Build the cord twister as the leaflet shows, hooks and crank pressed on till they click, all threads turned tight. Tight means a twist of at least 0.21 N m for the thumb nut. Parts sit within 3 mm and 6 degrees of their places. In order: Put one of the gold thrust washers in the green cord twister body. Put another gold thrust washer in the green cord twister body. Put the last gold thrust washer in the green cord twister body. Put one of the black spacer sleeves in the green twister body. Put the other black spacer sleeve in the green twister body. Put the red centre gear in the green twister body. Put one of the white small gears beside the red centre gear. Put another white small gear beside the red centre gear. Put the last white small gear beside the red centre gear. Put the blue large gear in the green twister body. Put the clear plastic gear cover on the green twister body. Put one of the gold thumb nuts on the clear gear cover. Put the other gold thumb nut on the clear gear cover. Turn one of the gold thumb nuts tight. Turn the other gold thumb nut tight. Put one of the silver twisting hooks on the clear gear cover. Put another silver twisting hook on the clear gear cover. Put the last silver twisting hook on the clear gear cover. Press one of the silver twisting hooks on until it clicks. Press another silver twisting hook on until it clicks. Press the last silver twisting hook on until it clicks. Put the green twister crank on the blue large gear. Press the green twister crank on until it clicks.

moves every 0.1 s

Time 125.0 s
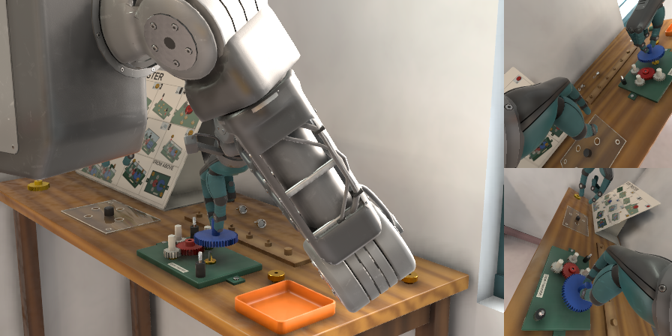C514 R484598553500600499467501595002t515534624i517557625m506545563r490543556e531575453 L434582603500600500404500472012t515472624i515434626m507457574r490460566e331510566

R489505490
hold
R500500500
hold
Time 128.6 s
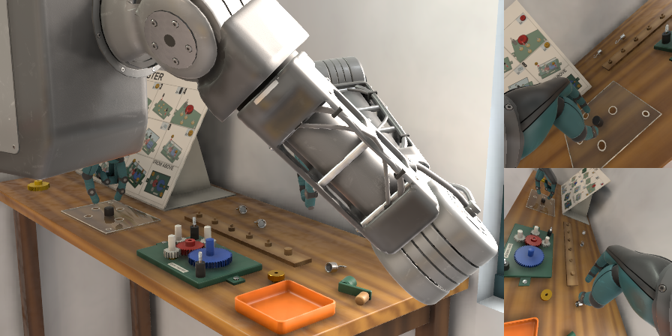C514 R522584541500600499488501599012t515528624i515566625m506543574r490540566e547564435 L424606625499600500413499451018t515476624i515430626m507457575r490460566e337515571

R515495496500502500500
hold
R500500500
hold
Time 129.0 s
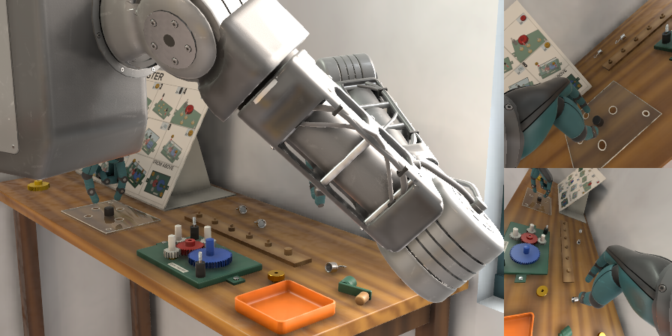C514 R526582540500600499490501599012t515528624i515566625m506543574r490540566e548563433 L424606625499600500413499451018t515476624i515430626m507457575r490460566e337515571

hold
hold
L502506497
L504512496500501500500t500494500i500507500
L504515496
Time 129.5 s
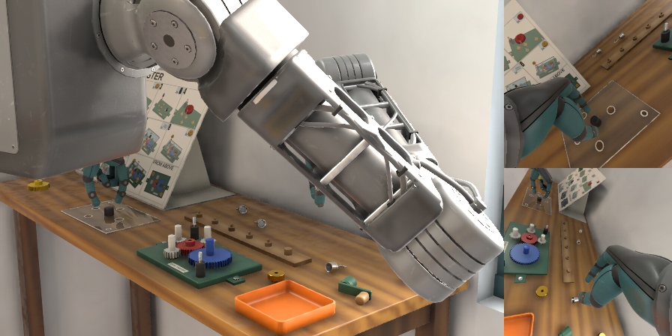C514 R526582540500600499490501599012t515528624i515566625m506543574r490540566e548563434 L424607625499600500413499451018t515476624i515430626m507457575r490460566e338516572

L503513498t500494500i500507500e506501504
L501508499t500495500i501507500
Lt500496500i501507500
Lt500499500i501503499
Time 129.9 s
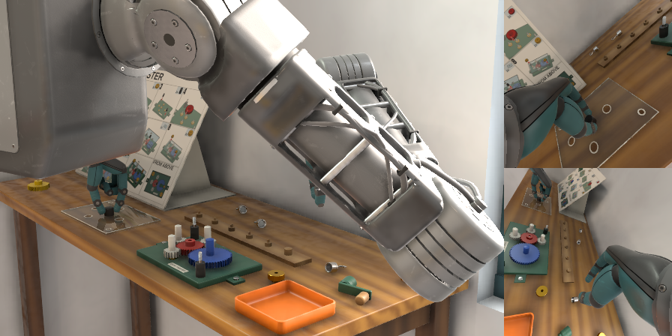C514 R526582540500600499490501599012t515528624i515566625m506543574r490540566e548563434 L426612624499600500413499451007t515470625i516439627m507457575r490460566e340516573

Lt500492497i501510496m500500498r500500499
Lt501483494i502517493m500500497r500500497
Lt502478492i504522491m500500497
Li504521492m500500497r500500497
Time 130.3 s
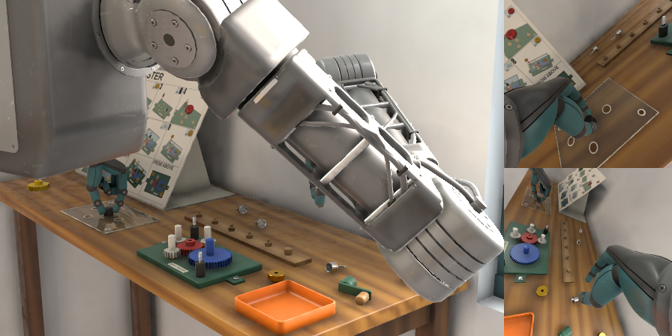C514 R526582540500600499490501599012t515528624i515566625m506543574r490540566e548563434 L425612624499600500413499451005t516468624i518441626m507456572r490460563e340516573

Lm500500497r500500497
L501498499m500500497
L502489497m500500497r500500497
L506479493
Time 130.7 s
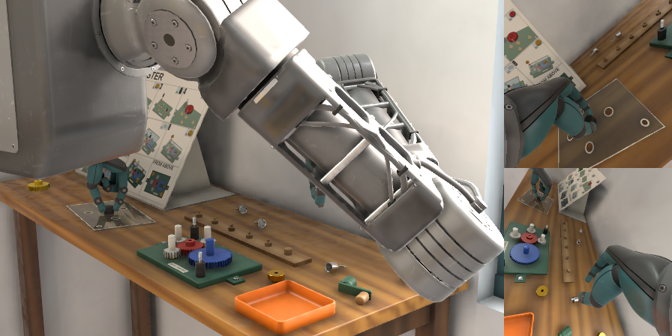C514 R526582540500600499490501599012t515528624i515566625m506543574r490540566e548563434 L426609623499600500413499451004t514468624i519441626m507456568r490460560e339516572

L515475482t504480493m500500497r500499497
L525477470
L530479462t506480493m500500497r500499498
L531479460
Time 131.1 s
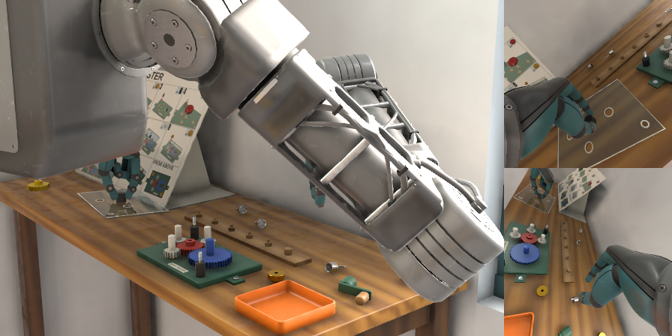C514 R526582540500600499490501599012t515528624i515566625m506543574r490540566e548563434 L436600611499600500413499451004t514468624i519441626m507456564r490458557e338514571

L531479460500501500500
L532480460t506480493m500499499r500499499e511498508
L532483459e514499510
L533486459e518502512
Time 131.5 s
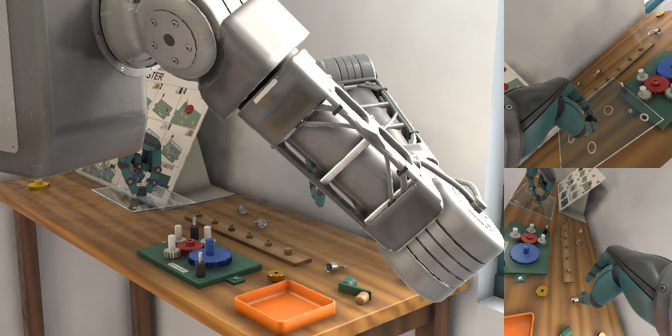C514 R526582540500600499490501599012t515528624i515566625m506543574r490540566e548563434 L449593594499600501412500452005t517468624i519441626m507455563r490457556e342514574

L533492458499501500500e525505514
L534497457
L534500457
R500500500 L533502457
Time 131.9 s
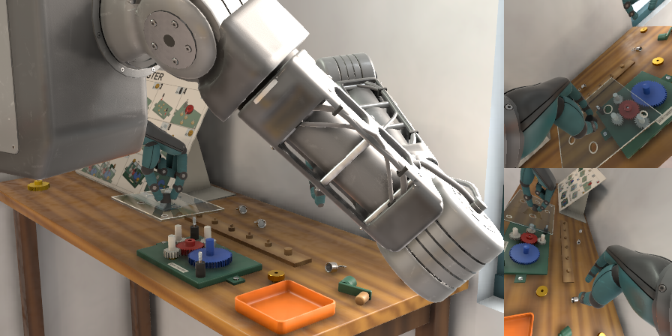C514 R526582540500600499490501599012t515528624i515566625m506543574r490540566e548563434 L463591577499600500412499453005t517468624i519441626m507455563r490457556e353517580

L533503457
L531503460500501500500e542514510
L526502467e537511507
L519501476e528506505
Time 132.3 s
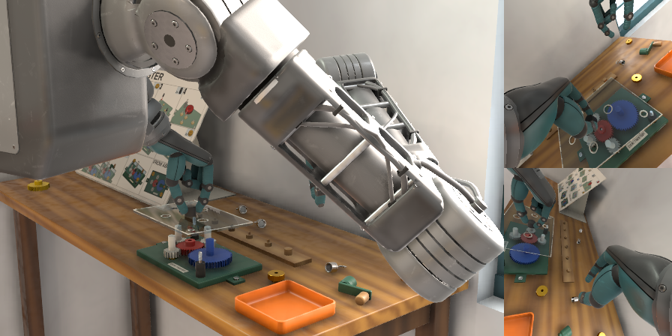C514 R526582540500600499490501599012t515528624i515566625m506543574r490540566e548563434 L474593562499600500412499453005t517468624i519441626m507455563r490457556e369523584

L510501487
hold
L500500500
hold
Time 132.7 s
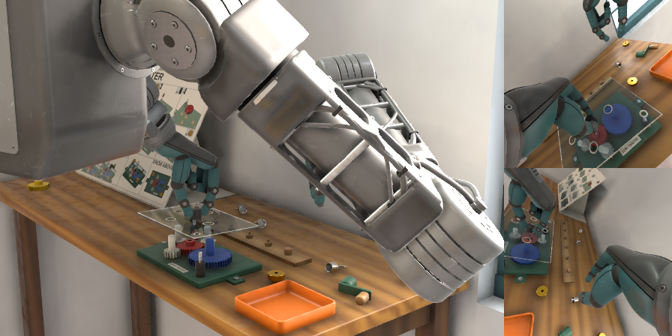C514 R526582540500600499490501599012t515528624i515566625m506543574r490540566e548563434 L476593560499600500412499453005t517468624i519441626m507455563r490457556e373524585

hold
L500501500501499499500
L500503500502497499500
L500504499503496499500
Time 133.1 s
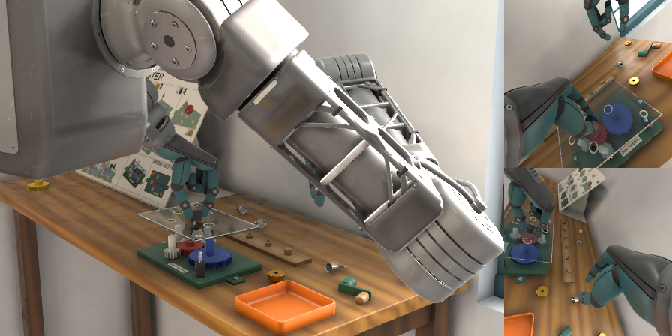C514 R526582540500600499490501599012t515528624i515566625m506543574r490540566e548563434 L476594560500600501412501452005t517468624i519441626m507455563r490457556e373525584

L500504499503497499500t505479492r500499500
hold
L500501501501499500500
hold
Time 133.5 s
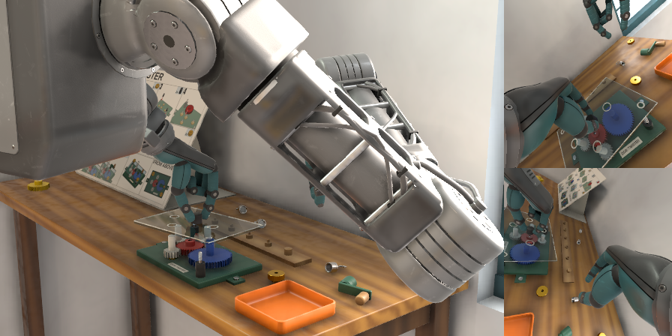C514 R526582540500600499490501599012t515528624i515566625m506543574r490540566e548563434 L476595560501600504414503449005t520468624i518441626m507455563r490456556e374527584

L500500500t501480493i501521491
hold
L499499500500502500500
L499499500501504500500
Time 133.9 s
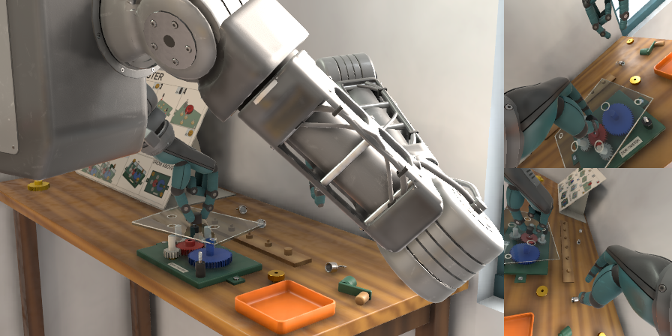C514 R526582540500600499490501599012t515528624i515566625m506543574r490540566e548563434 L476595560501600504413503451005t520468624i517441626m507455563r490456556e374527584

L500500500501505500500
L500500500501506501500t500480493i503520492
L500500501501506501500
L500499501501505500500
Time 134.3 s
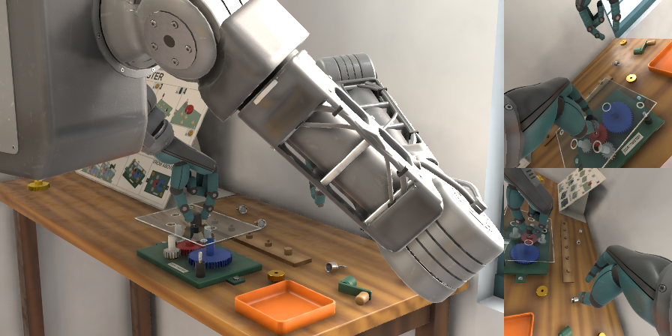C514 R526582540500600499490501599012t515528624i515566625m506543574r490540566e548563434 L476595560500600506409503458005t520468624i518441626m507455563r490456556e373525584

L500499500501505500500
L500499500501505500500
L500500500t500480493i501521491
hold
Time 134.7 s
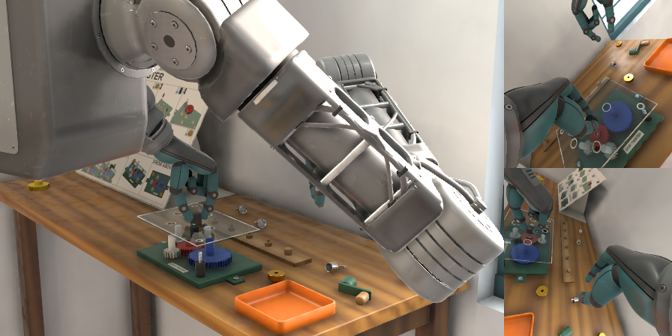C514 R526582540500600499490501599012t515528624i515566625m506543574r490540566e548563434 L476595560501600507407503462005t519468624i517441626m507455563r490456556e372525584

hold
hold
L500499500499502500500
L501499499497503500500
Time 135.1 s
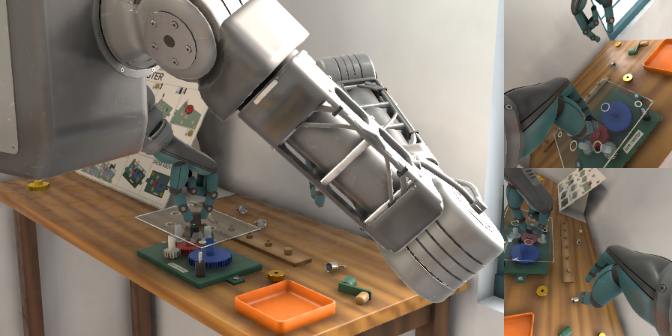C514 R526582540500600499490501599012t515528624i515566625m506543574r490540566e548563434 L476595560501600506407503464005t519468624i516441626m507455563r490456556e372525584

hold
Lt499480493
hold
hold
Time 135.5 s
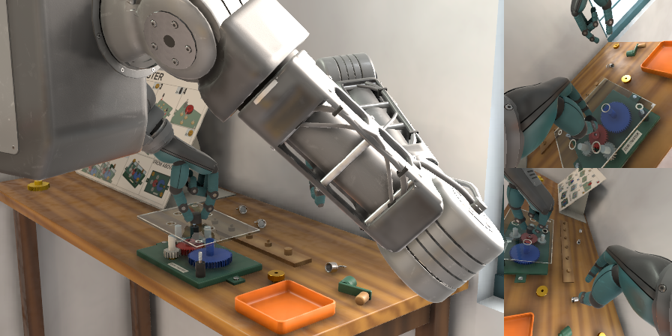C514 R526582540500600499490501599012t515528624i515566625m506543574r490540566e548563434 L476595560501600504406502465005t518468624i516441626m507455563r490456556e372524584

L500502501499501500500
L500504501499502500500
L500506500499502501500
L500506500499502501500
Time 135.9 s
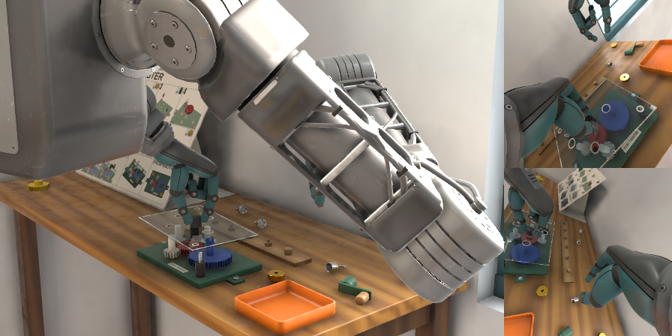C514 R526582540500600499490501599012t515528624i515566625m506543574r490540566e548563434 L476597560500600503406501467005t517468624i516441626m507455563r490456556e371524584

L500506500
L500506500499501500500
L500506500
L500505500
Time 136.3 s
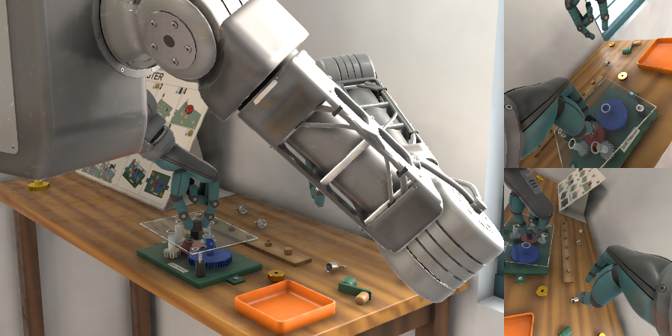C514 R526582540500600499490501599012t515528624i515566625m506543574r490540566e548563434 L476599560500600502405501468005t517468624i516441625m507455563r490456556e372525584

hold
L499504500
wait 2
L499499500
L499495500e501494501
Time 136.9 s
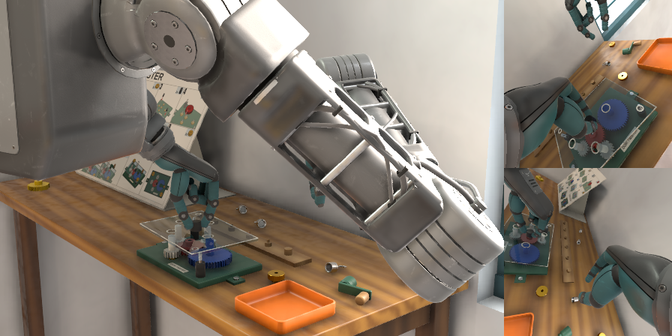C514 R526582540500600499490501599012t515528624i515566625m506543574r490540566e548563434 L476598560500600502405501468005t517468624i516441625m507455563r490456556e371525584

L500495500
Lt500480493
hold
hold
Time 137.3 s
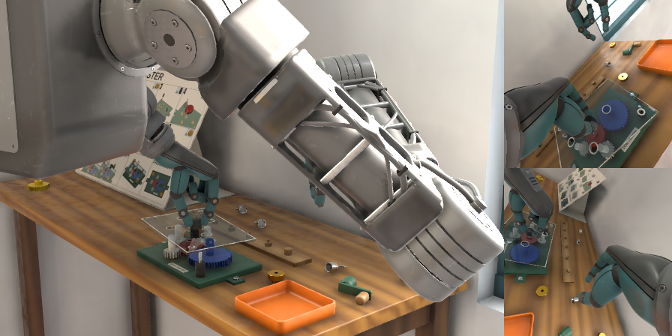C514 R526582540500600499490501599012t515528624i515566625m506543574r490540566e548563434 L476597560500600502405501468005t516468624i516441625m507455563r490456556e372524584

L500494500
L500489500
L500487500
L500489500
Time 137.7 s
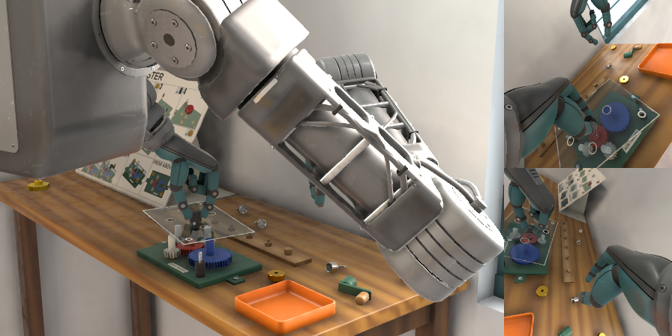C514 R526582540500600499490501599012t515528624i515566625m506543574r490540566e548563434 L476594560500600502405501468005t515468624i516441625m507455563r490456556e371522585

L500493500
hold
hold
hold
L500501500500497500500
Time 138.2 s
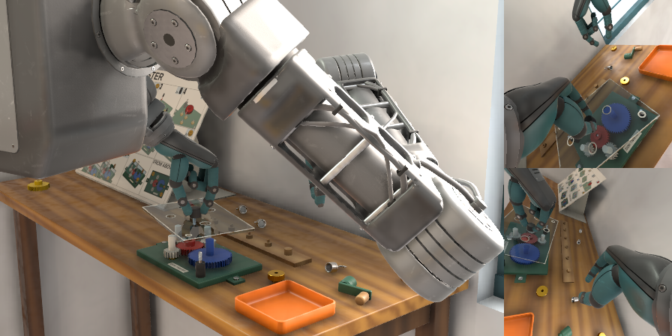C514 R526582540500600499490501599012t515528624i515566625m506543574r490540566e548563434 L476592560500600502405501468005t515468624i516441625m507455563r490456556e371522585

L500502500500495499500
L501502499500494499500
L500502499500493500500
L501502500499493500500
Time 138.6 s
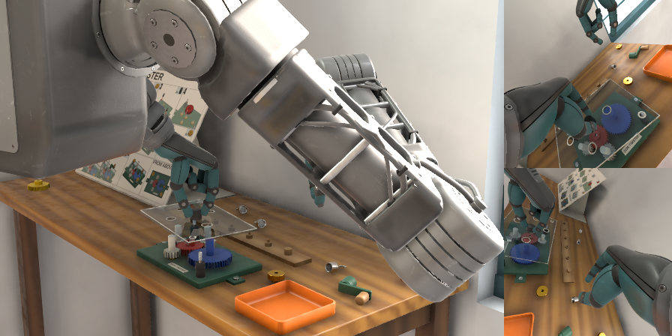C514 R526582540500600499490501599012t515528624i515566625m506543574r490540566e548563434 L476593560501600502408501460005t515468624i516441625m507455563r490456556e372524584

L500503500499493499500
L500503500500494499500
L500503499500494500500
L501501500500496500500
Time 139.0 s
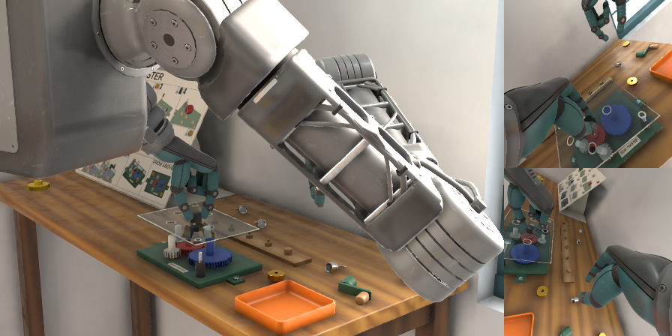C514 R526582540500600499490501599012t515528624i515566625m506543574r490540566e548563434 L476595560501600501412502452005t515468624i516441625m507455563r490456556e373526584

hold
hold
hold
L500505499
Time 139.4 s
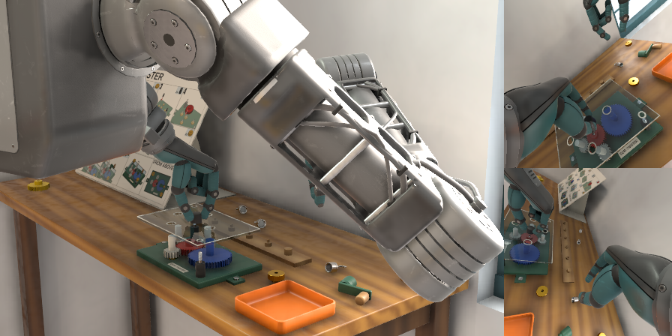C514 R526582540500600499490501599012t515528624i515566625m506543574r490540566e548563434 L476595560501600501413502451005t515468624i516441625m507455563r490456556e373526584

L500509499e503502500
L499510499t503479493
L500507500
L500506500500499501500
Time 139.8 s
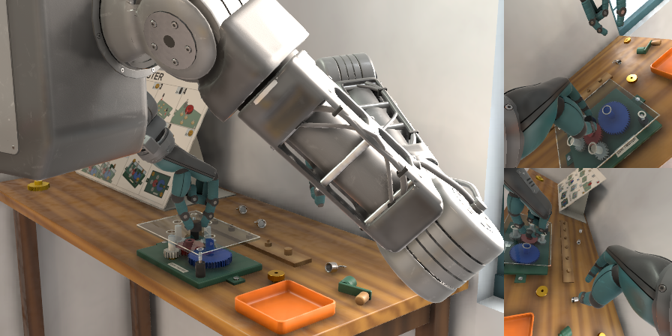C514 R526582540500600499490501599012t515528624i515566625m506543574r490540566e548563434 L476599559501600501413502451005t515468624i516441625m507455563r490456556e374528584

L500505500
L500503500
hold
hold
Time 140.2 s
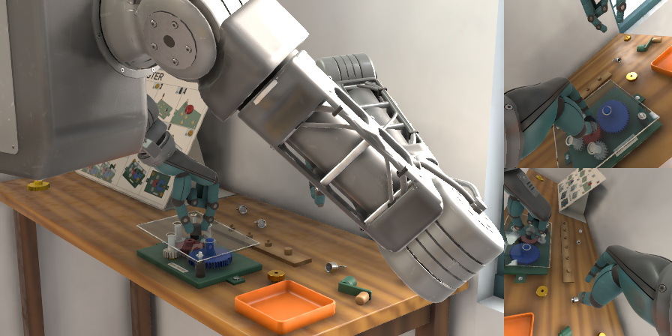C514 R526582540500600499490501599012t515528624i515566625m506543574r490540566e548563434 L476600559500600501413501450005t515468624i516441625m507455563r490456556e374528584

hold
hold
L500499501497500498500
L500500501495500497500
L500503501496500498500
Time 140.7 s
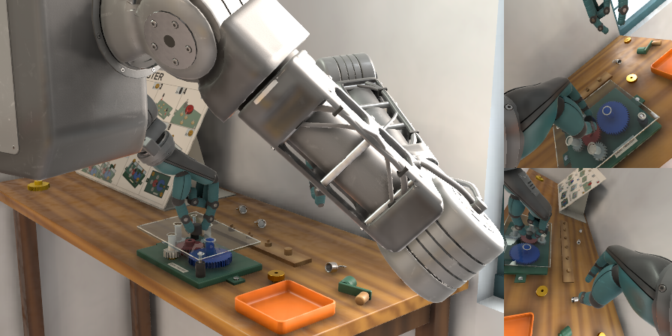C514 R526582540500600499490501599012t515528624i515566625m506543574r490540566e548563434 L476600559503600498413501450005t515468624i516441625m507455563r490456556e373528584

L500506500
L501508499
L500508499
hold
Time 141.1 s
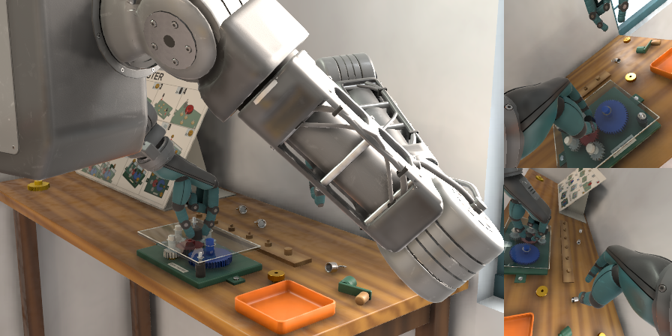C514 R526582540500600499490501599012t515528624i515566625m506543574r490540566e548563434 L476602559503600497413501450005t515468624i516441625m507455563r490456556e372530583

hold
hold
L500503500500499500500
L501503500500498500500
L501502500
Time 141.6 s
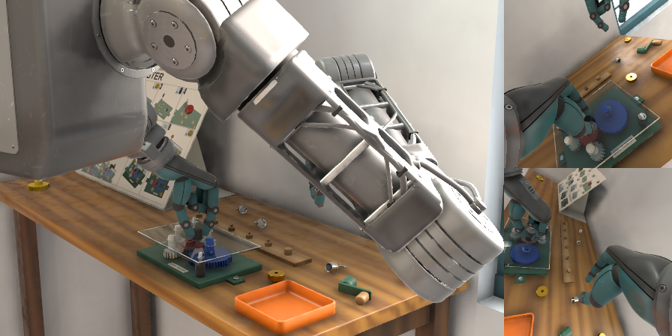C514 R526582540500600499490501599012t515528624i515566625m506543574r490540566e548563434 L477602559503600497414501449005t515468624i516441625m507455563r490456556e373530583

L501501500
L500500500t504479493i503519492
hold
L501499500
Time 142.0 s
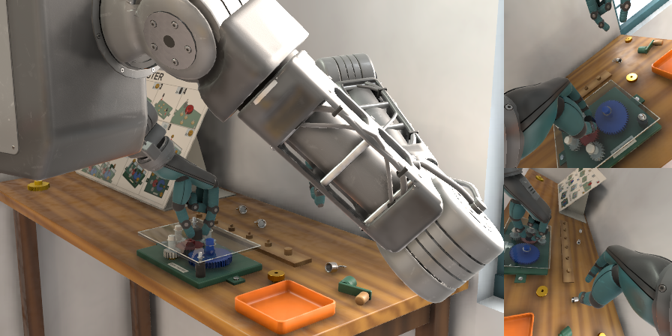C514 R526582540500600499490501599012t515528624i515566625m506543574r490540566e548563434 L477602559503600497414501449005t515468624i516441625m507455563r490456556e373530583

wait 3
L500500500
L500502499500501500500
L500503499
L500504499
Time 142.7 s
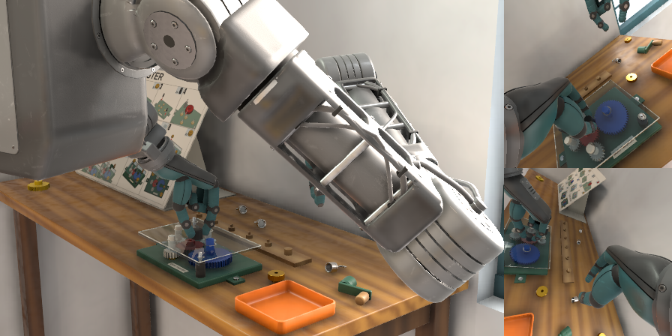C514 R526582540500600499490501599012t515528624i515566625m506543574r490540566e548563434 L477602560503600497414501450005t515468624i516441625m507455563r490456556e373530583

hold
hold
L499503499499499500500
L499503498499497500500t505479492
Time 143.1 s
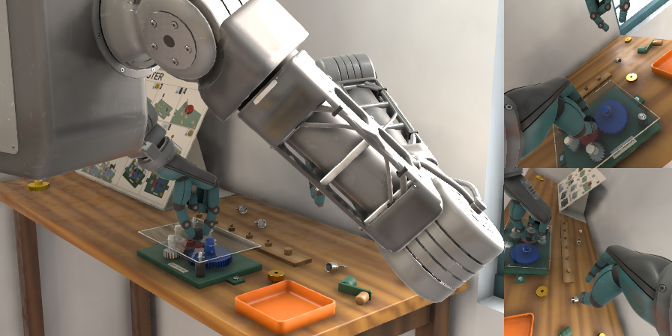C514 R526582540500600499490501599012t515528624i515566625m506543574r490540566e548563434 L477602560503600496414501449005t515468624i516441625m507455563r490456556e373530583

L499502498
L499501498
L499500499
hold
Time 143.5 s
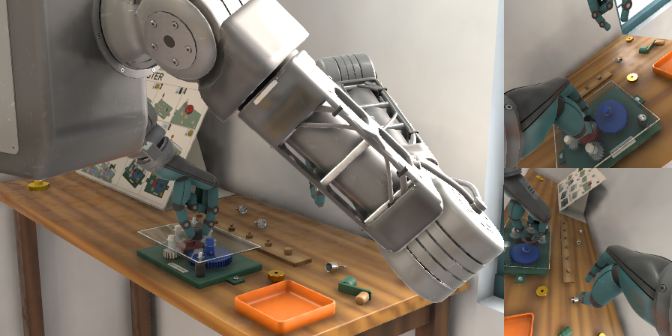C514 R526582540500600499490501599012t515528624i515566625m506543574r490540566e548563434 L476602559503600496415501448004t515467624i516440625m507455563r490456556e373530583

L500499499
hold
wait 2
L501500500500501500500
L501501500
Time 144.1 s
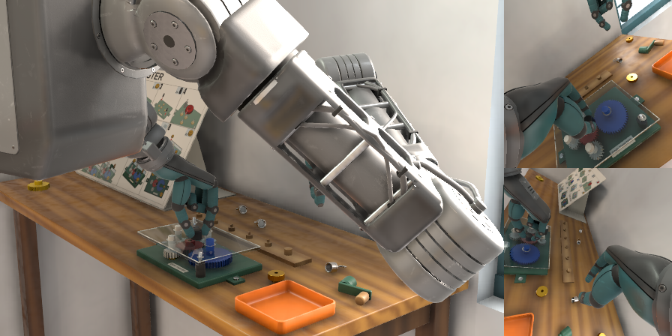C514 R526582540500600499490501599012t515528624i515566625m506543574r490540566e548563434 L476602559503600496415501448005t515467624i516441625m507455563r490456556e372530583

L501502500500501500500
L500503500
hold
L500502499
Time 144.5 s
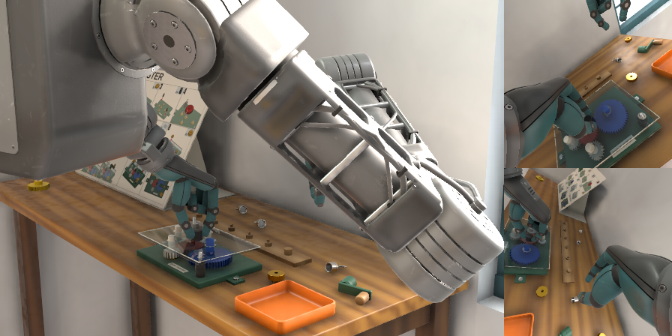C514 R526582540500600499490501599012t515528624i515566625m506543574r490540566e548563434 L476603559503600496414501449005t515467624i516441625m507455563r490456556e372530583

Le503498501
hold
hold
L502502499500497500500
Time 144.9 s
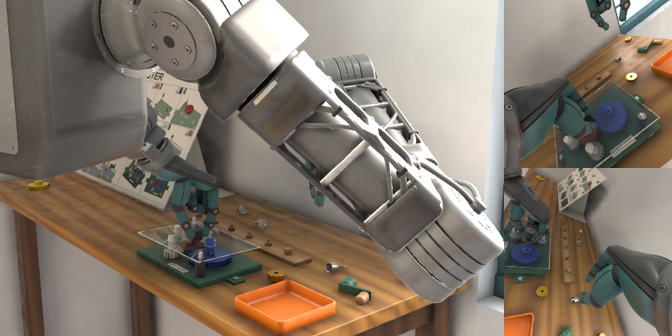C514 R526582540500600499490501599012t515528624i515566625m506543574r490540566e548563434 L476603559503600496414501449004t515467624i516441625m507455563r490456556e373530583

L503501500500494500500
hold
L503500499
L502499499
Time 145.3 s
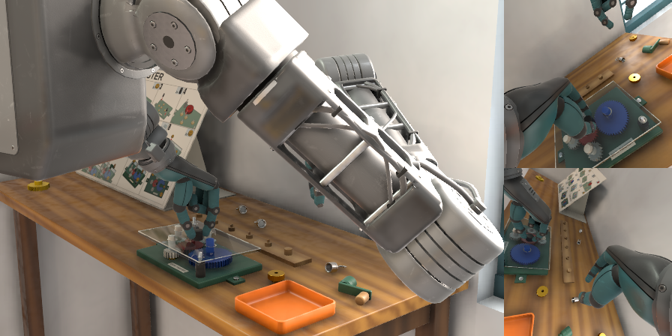C514 R526582540500600499490501599012t515528624i515566625m506543574r490540566e548563434 L477603559503600496417501445005t514468624i516441625m507455563r490456556e374531583

hold
L502499499
L502498499
Lt507479493
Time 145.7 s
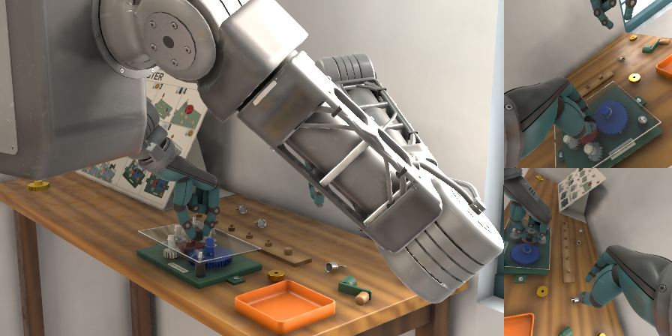C514 R526582540500600499490501599012t515528624i515566625m506543574r490540566e548563434 L477603559503600496417500444005t514468624i516441625m507455563r490456556e374531583

hold
L501500499500501500500
L500501499500503500500
hold
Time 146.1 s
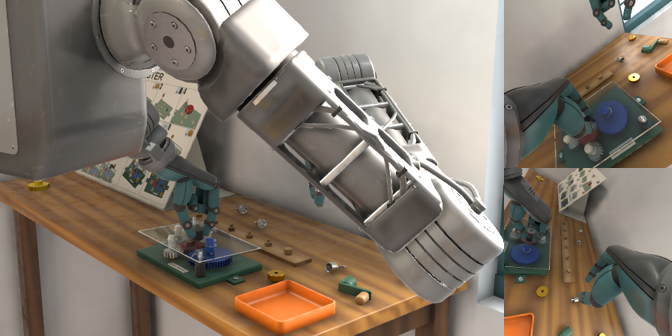C514 R526582540500600499490501599012t515528624i515566625m506543574r490540566e548563434 L477603559503600496416500446005t515467624i516441625m507455563r490456556e374530583

L500502499
hold
hold
L501502499500499500500
L502501498500498500500
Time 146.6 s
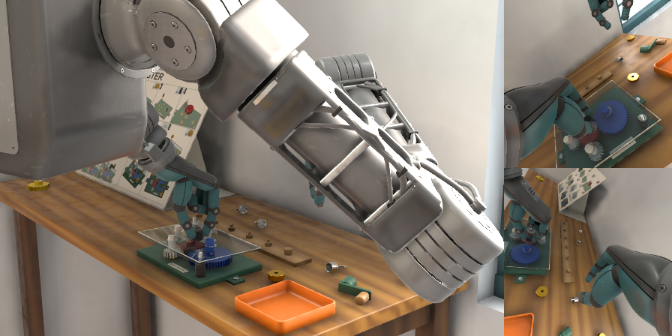C514 R526582540500600499490501599012t515528624i515566625m506543574r490540566e548563434 L477603560503600497415501447004t516468624i516441625m507455563r490456556e374530583

hold
L502500498
L501499498
hold
